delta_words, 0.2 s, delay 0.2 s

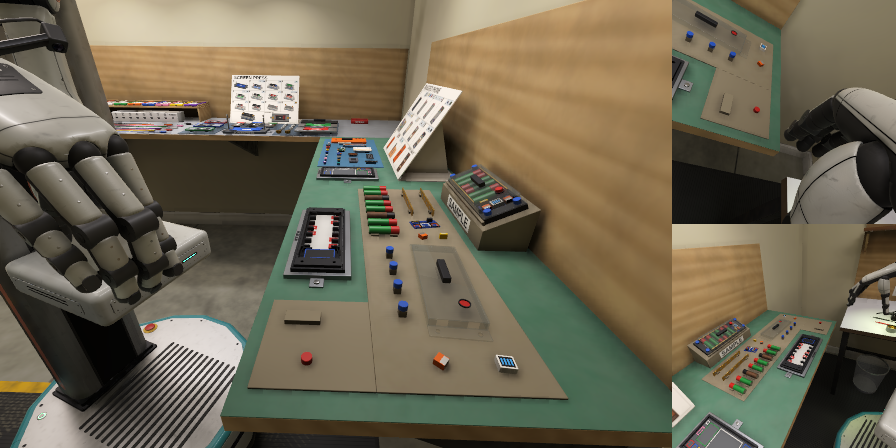R -246 177 278, 0 100 0, 93 0 -37, 136, tips 21 -16 175, 29 149 177, 6 146 178, -18 149 173, -40 147 146. Base. Camera 1143, 0 46 89, 100 -1 0

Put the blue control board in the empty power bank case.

R right 0 close 37t500500500i493500499m503416429r504408421l510407448 B500500500
